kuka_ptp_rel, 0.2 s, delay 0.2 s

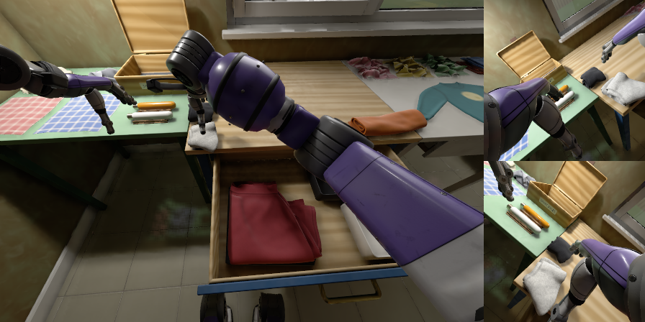R joints 100 -2 -61 77 30 -89 50, 598 125 900, 0 0 -100, 98 22 0, 96, tips 15 -33 110, 21 126 111, 4 127 112, -12 126 109. L joints 110 76 -74 103 77 -54 25, 567 342 933, 7 -10 -99, -99 11 -8, 96, tips 15 13 123, 21 -105 124, 4 -106 125, -12 -106 122. Torso joints 345. Base. Head 0 53. Camera 184 0 1216, 61 0 -79, 0 -100 0

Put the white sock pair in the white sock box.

R: PTP_REL {A1 1.32, A2 -1.15, A3 -4.30, A4 -4.00, A5 1.11, A6 3.04, A7 3.85}
R: SET_thumb({thumb_x 0.0, thumb_y 2.2, thumb_z 0.2})
L: PTP_REL {A1 0.09, A2 0.00, A3 0.06, A4 0.06, A5 0.01, A6 -0.12, A7 0.04}
